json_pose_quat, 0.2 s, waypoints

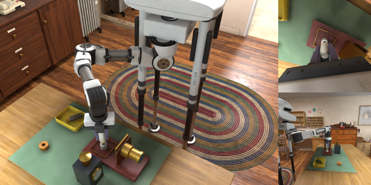R 701 -81 105, -1 0 -100, -47 88 0, 26. Base. Camera 1250 322 946, -68 -30 -67, -40 92 0
{"arm": {"position": [0.701, -0.081, 0.105], "rotation": [0.004, 0.242, -0.970, 0.001], "gripper": 0.026}, "base": [0.000, 0.000, 0.000]}

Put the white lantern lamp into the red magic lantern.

{"arm": {"position": [0.701, -0.081, 0.099], "gripper": 0.020}}
